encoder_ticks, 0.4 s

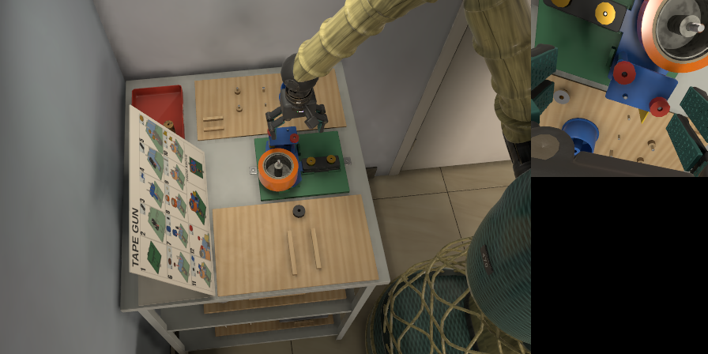R joints 151 6 -22 125 11 -27 53, 561 -421 135, 0 -1 -100, 100 10 0, 112. Torso joints 661. Base. Camera 682 320 1286, -2 -46 -89, -100 7 -1
3768,2117,1800,3467,2172,1745,2648,112,661,0,0,2048

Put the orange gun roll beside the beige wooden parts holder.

3735,2060,1869,3434,2233,1731,2718,112,661,0,0,2048
